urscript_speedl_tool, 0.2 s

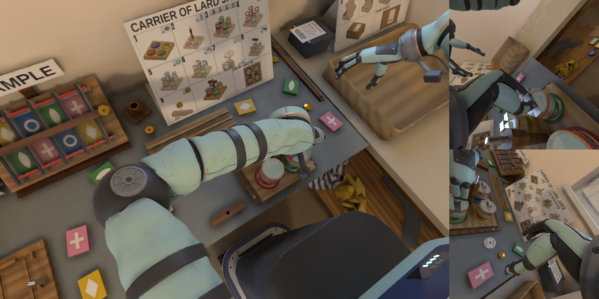R 358 446 406, 0 100 0, -91 0 41, 68, tips 13 -1 104, 18 79 106, 3 80 105. L 236 538 250, 3 100 4, -87 4 -50, 7, tips 13 -25 104, 13 -52 105, 5 -37 58. Base. Camera 656, 5 91 41, 100 -6 0

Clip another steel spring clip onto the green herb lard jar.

speedl(in_tool([0.000, 0.000, 0.000, 0.00, 0.00, 0.00]), a=5) # right
rq_move(39) # right
set_thumb([0.000, 0.000, 0.000]) # right
set_index([0.000, 0.000, 0.000]) # right
set_middle([0.000, 0.000, 0.000]) # right
speedl(in_tool([0.001, -0.002, 0.011, 0.00, 0.00, 0.00]), a=5) # left
rq_move(243) # left
set_thumb([-0.001, 0.007, 0.005]) # left
set_index([0.000, -0.005, 0.005]) # left
set_middle([0.000, 0.000, 0.006]) # left
set_base([0.000, 0.000, 0.00])
